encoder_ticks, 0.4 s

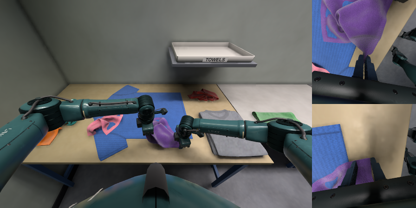R joints 63 33 -98 90 -119 66 -31, 443 -140 822, 8 0 -100, -99 -11 -8, 34. L joints 74 21 -94 96 69 -82 -4, 444 43 939, 9 2 -100, -98 -17 -9, 5. Torso joints 499. Base. Head 0 42. Camera 113 0 1434, 74 0 -67, 0 -100 0
2760,2422,934,3077,695,2804,1697,34,2891,2290,982,3137,2831,1115,2007,5,499,0,0,2048,2048,2527

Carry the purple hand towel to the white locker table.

2756,2419,933,3071,691,2799,1697,34,2891,2290,982,3137,2831,1115,2006,7,499,0,0,2048,2049,2528
